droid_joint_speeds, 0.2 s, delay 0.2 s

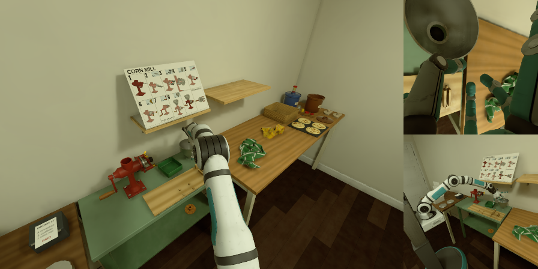R joints 20 53 63 151 -30 -53, 823 -347 161, 46 -43 -77, -61 -79 8, 34, tips 0 -25 146, 113 -37 129, 15 20 147, -15 20 146, -113 -37 129. Torso joints 712. Base. Head -32 32. Camera 19 137 821, 71 -45 -53, -54 -84 0

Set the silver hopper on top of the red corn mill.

[-0.03, 0.19, -0.23, -0.01, -0.06, 0.21, 0.78, 0.000, 0.000, 0.000, 0.000, 0.000, 0.000, 0.000, 0.000, 0.000, 0.000, 0.000, 0.000, 0.000, 0.000, 0.000, 0.000, 0.000, 0.000, 0.00, 0.00, 0.00]
